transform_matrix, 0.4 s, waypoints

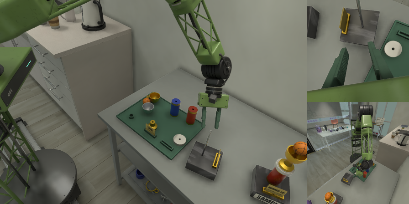R 950 -189 134, -9 -55 -83, -99 17 0, 43. Base. Camera 643 -708 766, 10 73 -67, 99 -10 4
matrix: -0.142 -0.986 -0.093 0.950 -0.815 0.170 -0.554 -0.189 0.561 -0.003 -0.828 0.134; gripper: 0.043
base: 0.000 0.000 0.000

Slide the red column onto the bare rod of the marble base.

matrix: 0.097 -0.993 0.073 0.937 -0.814 -0.122 -0.568 -0.120 0.572 -0.004 -0.820 0.139; gripper: 0.051
